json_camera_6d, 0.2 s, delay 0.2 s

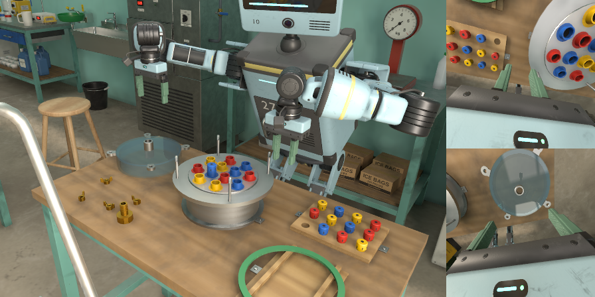R -244 -181 1349, -1 90 43, -79 -27 55, 110. L 165 24 1060, -2 90 44, -80 -28 54, 37. Base. Camera 1522, 1 -90 -43
{"right": {"position": [-0.244, -0.181, 1.349], "rotation": [-0.618, 0.331, -0.713, -0.786, -0.275, 0.553], "gripper": 0.110}, "left": {"position": [0.165, 0.024, 1.060], "rotation": [-0.606, 0.335, -0.721, -0.795, -0.279, 0.539], "gripper": 0.037}, "base": [0.000, 0.000, 0.000]}

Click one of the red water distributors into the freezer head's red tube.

{"right": {"position": [-0.244, -0.181, 1.349], "rotation": [-0.618, 0.332, -0.713, -0.786, -0.276, 0.553], "gripper": 0.110}, "left": {"position": [0.236, 0.095, 1.074], "rotation": [-0.607, 0.336, -0.720, -0.795, -0.278, 0.539], "gripper": 0.037}, "base": [0.000, 0.000, 0.000]}
